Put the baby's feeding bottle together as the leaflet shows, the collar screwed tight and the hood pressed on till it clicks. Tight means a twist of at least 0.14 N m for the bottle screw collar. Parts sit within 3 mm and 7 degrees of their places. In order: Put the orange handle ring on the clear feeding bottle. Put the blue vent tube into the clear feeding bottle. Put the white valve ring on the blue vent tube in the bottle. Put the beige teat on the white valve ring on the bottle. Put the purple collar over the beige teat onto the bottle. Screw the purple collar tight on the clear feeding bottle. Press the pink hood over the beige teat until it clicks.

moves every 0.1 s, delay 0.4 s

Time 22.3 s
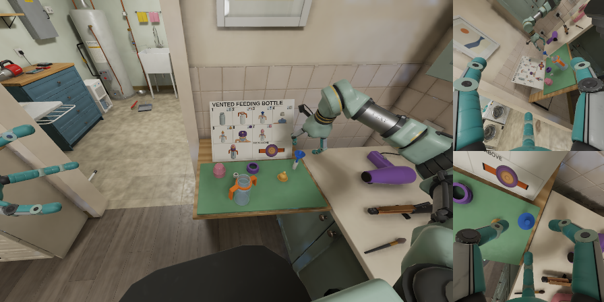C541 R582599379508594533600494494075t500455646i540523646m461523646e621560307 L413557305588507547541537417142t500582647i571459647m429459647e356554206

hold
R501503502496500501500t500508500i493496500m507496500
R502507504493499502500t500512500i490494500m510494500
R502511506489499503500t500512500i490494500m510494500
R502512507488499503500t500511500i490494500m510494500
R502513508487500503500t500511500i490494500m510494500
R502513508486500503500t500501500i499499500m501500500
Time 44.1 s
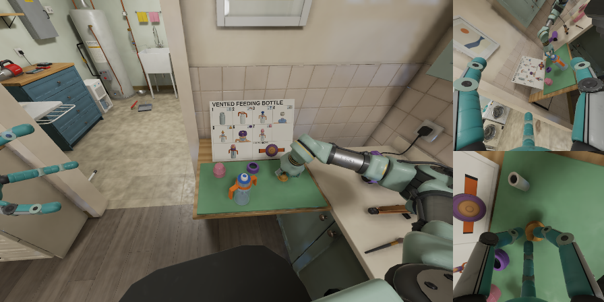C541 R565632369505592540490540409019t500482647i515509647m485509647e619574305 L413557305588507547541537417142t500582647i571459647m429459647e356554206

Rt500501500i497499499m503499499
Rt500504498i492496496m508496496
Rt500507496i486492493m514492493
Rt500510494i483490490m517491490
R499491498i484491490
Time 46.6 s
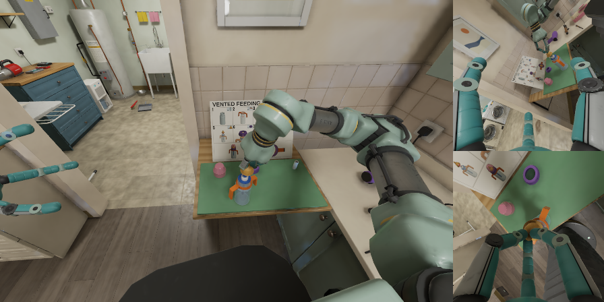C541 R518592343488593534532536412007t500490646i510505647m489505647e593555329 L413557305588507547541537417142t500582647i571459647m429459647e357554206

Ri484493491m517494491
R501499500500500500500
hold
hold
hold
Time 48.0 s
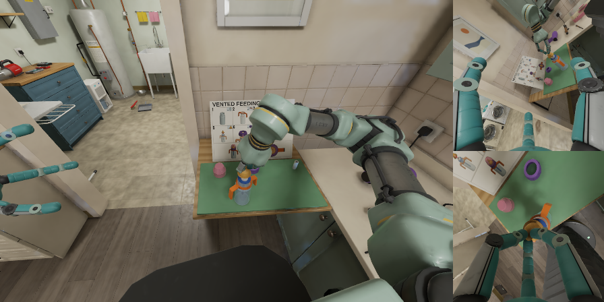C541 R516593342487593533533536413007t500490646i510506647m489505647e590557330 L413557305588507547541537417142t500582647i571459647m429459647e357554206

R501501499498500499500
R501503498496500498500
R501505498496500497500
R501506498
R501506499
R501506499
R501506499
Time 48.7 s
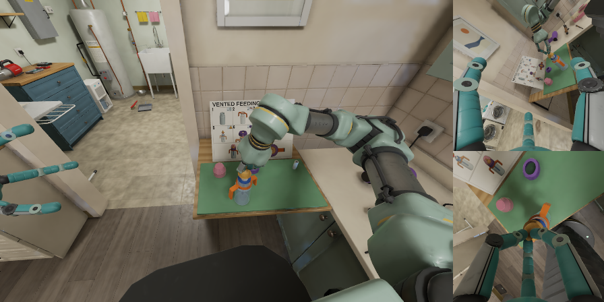C541 R516594341488594532534534412007t500490646i510506647m489505647e590557330 L413557305588507547541537417142t500582647i571459647m429459647e357554206

R502506499
R502506499
R502506499
R501505499
R501504499
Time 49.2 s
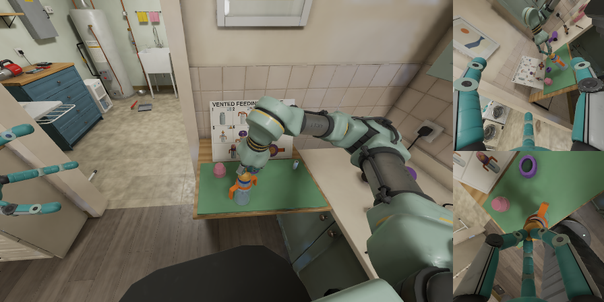C541 R516596341490595529534531411007t500490646i510506647m489505647e590558331 L413557305588507547541537417142t500582647i571459647m429459647e357554206

hold
hold
R501499500
hold
hold
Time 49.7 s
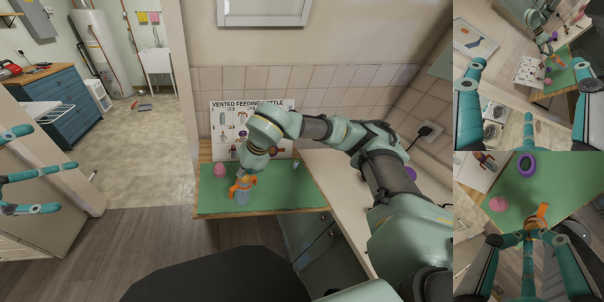C541 R516599341490595529534531411007t500490646i510506647m489505647e590560330 L413557305588507547541537417142t500582647i571459647m429459647e357554206

hold
hold
hold
Rt500505497i491496495m510497495 L514508501502500502500t500492500i493504500m507504500
R501499499500501501500t500501500i499500500m501500500 L528518504505499503500t500488500i489506500m511506500
Rt500499500i501501500m499501500 L544530508507499505500t500489500i490506500m510506500
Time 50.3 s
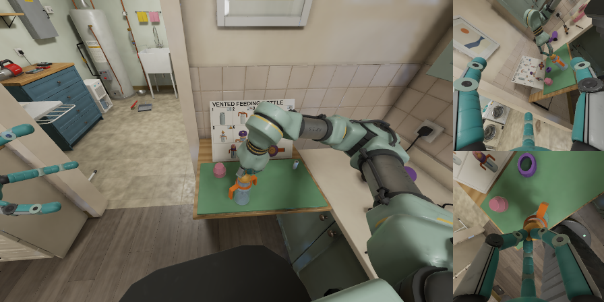C541 R516599341490595529534531411007t500490646i510506647m489505647e590560330 L413557305588507547541537417142t500582647i571459647m429459647e357554206

R502497500t500497500i502501500m498501500 L552536510509499506500t500491500i491505500m509505500
R504485500500499499500t500496499i503502499m497501499 L557540511510499508500t500494500i496502500m504502500
R507471504500496498500t500493500i506504499m494503499 L558541511510499508500i496502500m504502500
R513465519501490496500t500485501i513507500m488508500 L558541511510499508500t500500501i492505501m508505501
R519469534502484494500t500478501i518511500m482511500 L558541510510499507500t500503500i499501500m501501500
R524483545503480492500t500475501i522513500m478513500 L559542510510499507500t500498500i495503500m505503500
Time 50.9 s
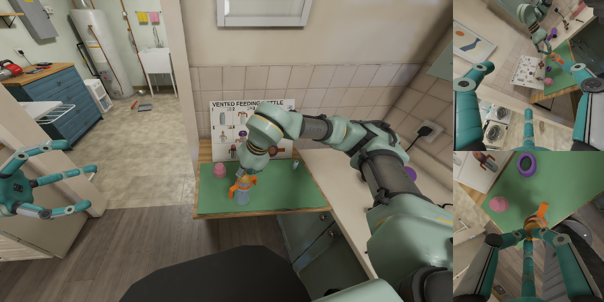C541 R516599341490595529533531411011t500488646i512507648m487507647e590560330 L423564307587508548540544420121t500569647i559466647m441466647e356558210

R524496547503478491500t500479500i519511500m481511500 L559541510510499507500t500486500i485509500m515509500
R522513544503477491500 L559540511510499508500t500498499i502499499m498499499e511520553
R519526539504477491500 L559540511510499508500e514513560
R517539533504477491500 L558541511510498508500e518513563
R515548529504477491500 L557542510510498508500e524517563
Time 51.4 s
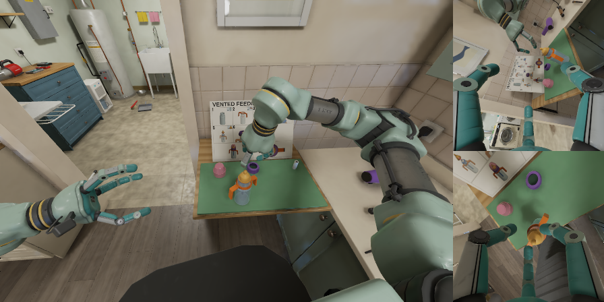C541 R521589350491595529547530417053t500465647i529517647m470517647e594551329 L446582312586510550536558427111t500567647i553469647m447469647e358572223

R513553526504477491500 L557543510510498508500e530523561
R512555524504478492500 L557543510510499508500i501499500m499499500e536528558
R511551521504480492500 L557542511510499508500e541531554
R509544518503483494500 L556541510509499508500
R507533513502487495500 L551537509508499507500
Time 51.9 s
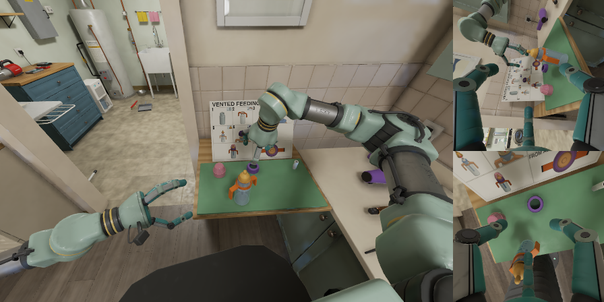C541 R528599366494595531574525438080t500452647i542524647m458524647e598554326 L470599317584510553531571437111t500564646i555469646m445469646e364580245

R505523509502491497500 L544532507507499506500
R503513504501494498500 L534524505506499505500
R501505501501497499500 L524516503
L513508501
L505503500501500501500
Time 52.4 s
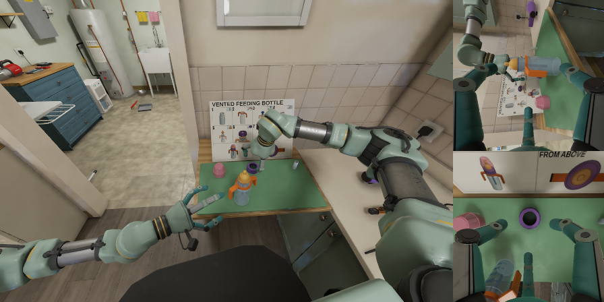C541 R532619375495594533590518461080t500452647i542524647m458524647e599563324 L492616322582512556524582448113t500565646i556468646m444468646e379593266

hold
L500499499
hold
hold
hold
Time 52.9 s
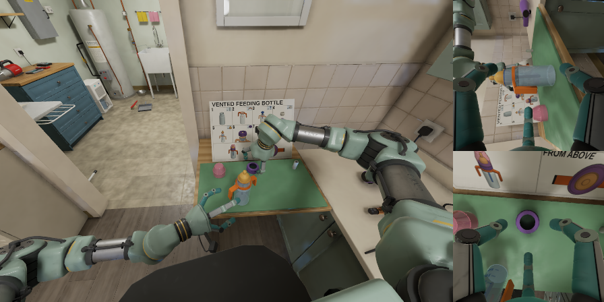C541 R533623376495594534593517466080t500452647i542524647m458524647e599565324 L502623324581512557520586453113t500565646i556468646m444468646e388600271

R499498498
R498498498 L499497498
hold
R498498499
hold
R499498499
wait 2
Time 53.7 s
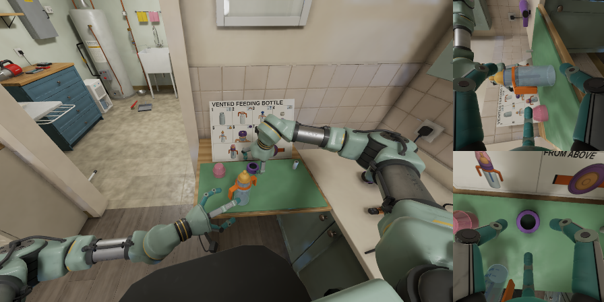C541 R533623376495594534592517466080t500452647i542524647m458524647e599565324 L502623324581512557520586453113t500565646i556468646m444468646e388599272

R499502501496500499500
R499506504493500499500
R498510507489500498500
R498512508487500498500
R498513508486500498500
R498513508486500498500
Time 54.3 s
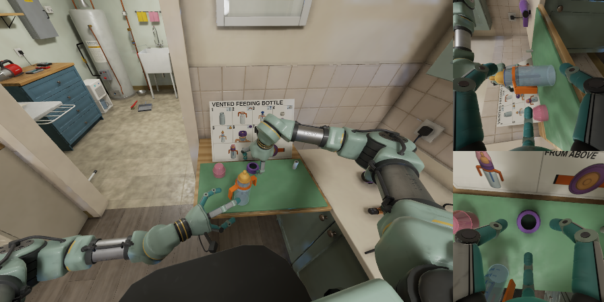C541 R532623376495595532593516466080t500452647i542524647m458524647e598565325 L502623324581512557520586453113t500565646i556468646m444468646e388599272

R498513507487500498500
R498514507488500498500
R499516506489500498500
R499518505491501498500
R499518503494500499500
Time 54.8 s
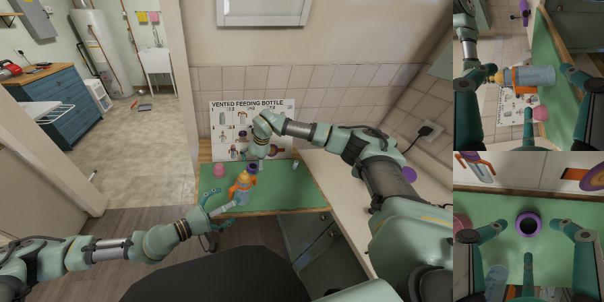C541 R532628379498599516593508464080t500452647i542524647m458524647e591565328 L502623323581512557520586453113t500565646i556468646m444468646e388599272

R499516501
R500511500499500500500
hold
hold
hold
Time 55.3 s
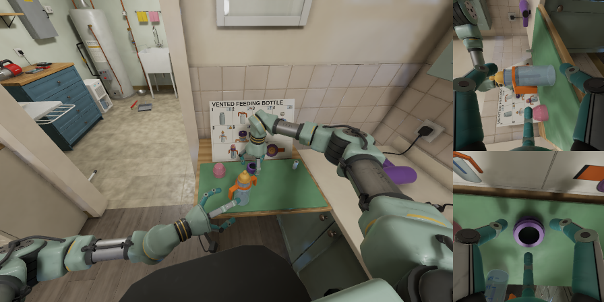C542 R531636381500600501593500463080t500452647i542524647m458524647e582567332 L502623323581512557520586453113t500565646i556468646m444468646e388599271

hold
Rt500509500i493496500m508496500
Rt500512500i490494500m511494500
Rt500512500i489494500m511494500
Rt500511500i489494500m511494500
Rt500506499i492496498m507496498
Rt500513496i483490494m517491494
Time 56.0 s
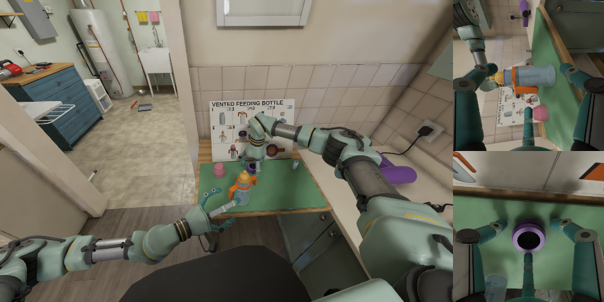C541 R532639382500600500593500463077t500454647i541523647m459523647e581569332 L502623323581512557520586453113t500565646i556468646m444468646e388599272

Rt500521491i473484487m526485487
Rt500522491i472484487m527484487
R500491497500499500500 L505500503
R499477495500498500500m526485488 L515503511e515503514
R496462489500493500500 L524505519500499500500e525506521
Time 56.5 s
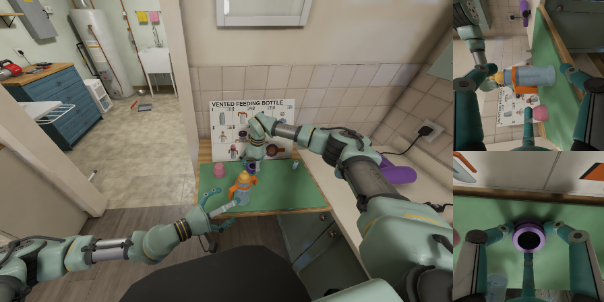C541 R531639382500600500593500463055t500465647i532518647m469518647e581568332 L502623323581512557520586453113t500565646i556468646m444468646e388599272

R492453480500487500500i473483487 L530507523e531507524
R489450471500482500500 L529506523e531507521
R487449466500479500500 L526503520e527505518
R487450464500477500500 L521501515e523503515
R486450464500477500500 L517500511e519501513
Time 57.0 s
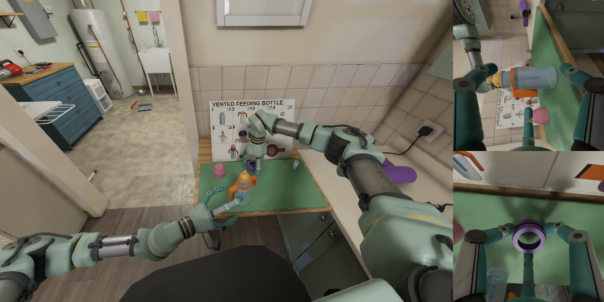C541 R531634381500600500594500465054t500466646i531518647m470517646e582566332 L505624326581512557520586453113t500565646i556468646m444468646e392600275

R486451464499476499500 L512499508e514500510
R486450464499477499500 L507499504e508499506
R486452464499477499500 Le504500503
R486453463500477500500
R485458463499477500500
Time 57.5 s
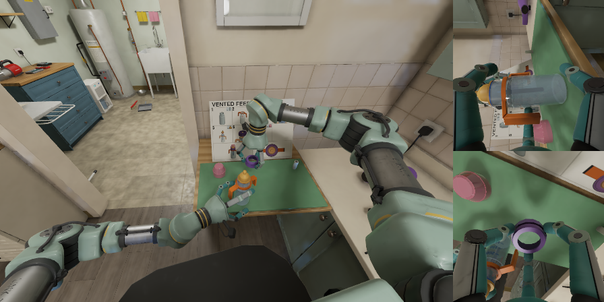C541 R526614369500600501600500492054t500466646i531518647m470517646e587554331 L515626334581512558520586453113t500565646i556468646m444468646e402602282

R485464463499477500500
R486476464499479500500
R487490466500481500500
R489502471500485500500
R491508477500489500500
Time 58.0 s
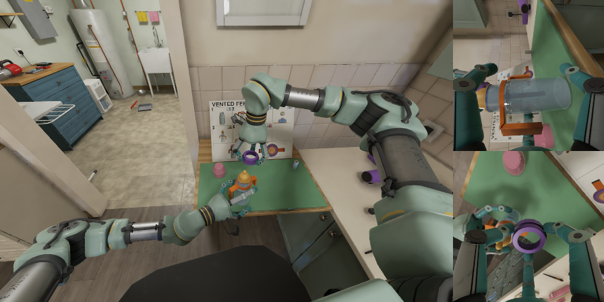C541 R521595354500600501597500525054t500466646i531518647m470517646e587541330 L517626336581513558520586453113t500565646i556468646m444468646e404602283

R494507485499493500500
R497504491
hold
hold
hold
